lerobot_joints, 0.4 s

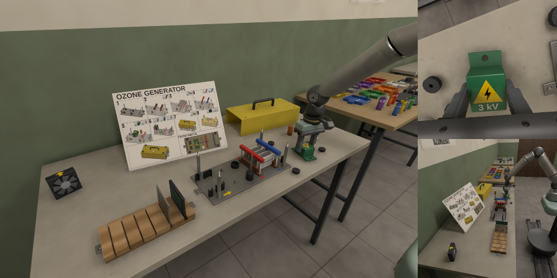R joints 14 34 15 105 -12 43 22, 548 -23 36, 0 0 -100, 25 97 0, 49. Torso joints 474. Base. Camera 136 697 511, 74 -45 -51, -53 -85 -1
{"j1.pos": 14.1, "j2.pos": 34.0, "j3.pos": 14.9, "j4.pos": 104.7, "j5.pos": -12.3, "j6.pos": 43.0, "j7.pos": 21.8, "grip.pos": 45, "t1.pos": 473.9, "forward.pos": 0.0, "left.pos": 0.0, "turn_left.pos": 0.0}

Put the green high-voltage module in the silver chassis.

{"j1.pos": 15.3, "j2.pos": 26.7, "j3.pos": 17.8, "j4.pos": 100.9, "j5.pos": -9.9, "j6.pos": 54.1, "j7.pos": 16.0, "grip.pos": 36, "t1.pos": 474.0, "forward.pos": 0.0, "left.pos": 0.2, "turn_left.pos": 0.0}
